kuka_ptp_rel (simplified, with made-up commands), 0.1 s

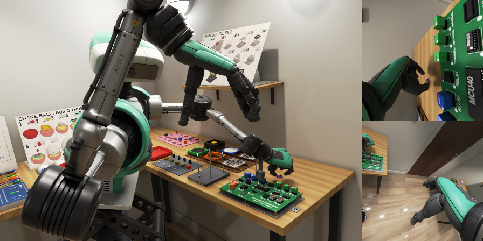R joints -23 80 97 117 99 -115 18, 299 -434 384, 0 -1 -100, 100 0 0, 96, tips 15 -12 123, 21 106 124, 4 106 125, -13 107 122, -28 104 102. L joints 96 13 -105 83 34 -85 55, 618 52 31, 19 61 -77, -97 24 -5, 15, tips 15 -26 124, 15 -67 125, 7 -44 75, -10 -41 66, -21 -39 59. Torso joints 195. Base. Camera 216 -901 486, 4 98 -21, 99 -6 -9

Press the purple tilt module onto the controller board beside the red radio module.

L: PTP_REL {A1 -0.27, A2 2.41, A3 2.03, A4 1.58, A5 1.05, A6 1.68, A7 1.09}
L: GRIP(14.9)
